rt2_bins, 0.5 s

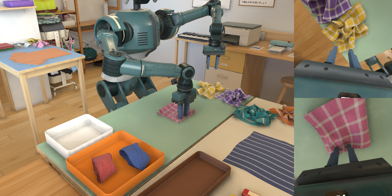R 467 -154 17, 0 0 -100, 11 99 0, 27. L 376 236 129, -1 -1 -100, -71 -70 1, 35. Base. Camera 1028 -982 565, -62 66 -42, 73 69 -1

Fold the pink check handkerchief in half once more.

0 128 124 128 129 128 128 171 128 128 128 128 128 128 173 128 128 128
